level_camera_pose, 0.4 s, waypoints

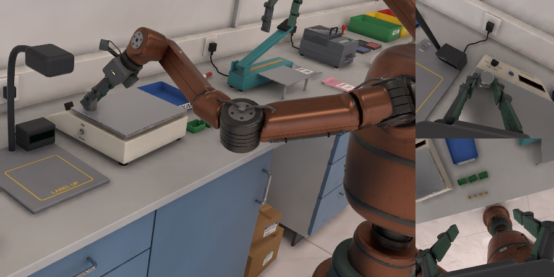R 280 394 1597, 0 100 0, 63 0 77, 138. L -243 641 1436, -56 79 25, 41 0 91, 40. Camera 781, 7 45 89, 99 -15 0
R570599649500600500563500577138 L439660609444579525541500591040

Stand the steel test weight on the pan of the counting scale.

L440660609445580525542500591070
